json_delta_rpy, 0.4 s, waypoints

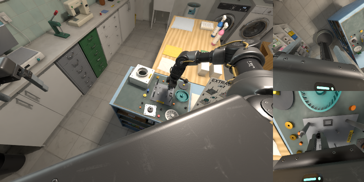R 453 -436 64, 0 0 -100, -85 52 0, 15. L 411 280 453, 0 0 -100, 0 -100 0, 110. Base. Head -20 58. Camera 115 -23 743, 50 -18 -85, -34 -94 0

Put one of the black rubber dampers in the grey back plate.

{"right": {"position": {"x": 0.1, "y": 0.8, "z": -8.5}, "grip": 0.00}, "left": {"position": {"x": 0.0, "y": 0.1, "z": 0.0}}, "base": {"forward": -0.1, "left": 0.0, "turn_left": -0.1}, "head": {"pan": 0.1, "tilt": 0.0}}
